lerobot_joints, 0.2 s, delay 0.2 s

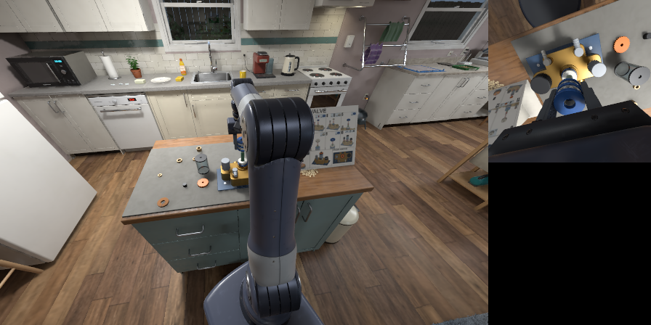R joints 22 25 68 0 87 1, 487 -174 1097, 0 0 -100, 39 92 0, 44. Torso joints 466. Base. Camera 12 109 1499, 63 -39 -67, -52 -85 0
{"j1.pos": 22.3, "j2.pos": 24.7, "j3.pos": 67.8, "j4.pos": 0.2, "j5.pos": 87.3, "j6.pos": 0.9, "grip.pos": 40, "t1.pos": 466.4, "forward.pos": 0.0, "left.pos": 0.0, "turn_left.pos": 0.0}

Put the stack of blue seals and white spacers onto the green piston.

{"j1.pos": 22.3, "j2.pos": 24.9, "j3.pos": 69.1, "j4.pos": 0.2, "j5.pos": 85.7, "j6.pos": 0.9, "grip.pos": 32, "t1.pos": 466.5, "forward.pos": 0.0, "left.pos": 0.0, "turn_left.pos": 0.0}
